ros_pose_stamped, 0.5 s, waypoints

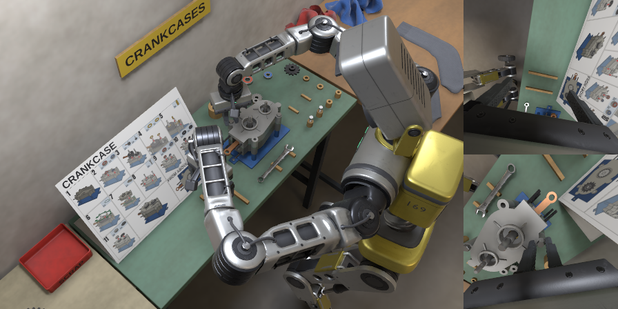R 497 -12 128, -1 0 -100, 65 76 0, 20. L 407 247 192, 0 0 -100, 98 -19 0, 110. Base. Camera 40 769 1282, 28 -48 -83, -87 -50 0
right_pose: {position: {x: 0.4967, y: -0.0119, z: 0.1281}, orientation: {x: -0.344, y: -0.939, z: 0.001, w: 0.002}}
right_gripper: {position: 0.0199}
left_pose: {position: {x: 0.4069, y: 0.2467, z: 0.1922}, orientation: {x: 0.772, y: 0.635, z: 0.000, w: 0.001}}
left_gripper: {position: 0.1100}
base: {forward: 0.0000, left: 0.0000, turn_left: 0.000}

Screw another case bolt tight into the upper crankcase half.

right_pose: {position: {x: 0.4964, y: -0.0117, z: 0.1274}, orientation: {x: 0.127, y: -0.992, z: -0.001, w: 0.000}}
left_pose: {position: {x: 0.4076, y: 0.2461, z: 0.1922}, orientation: {x: 0.774, y: 0.634, z: 0.001, w: 0.002}}
base: {forward: -0.0005, left: -0.0001, turn_left: 0.000}
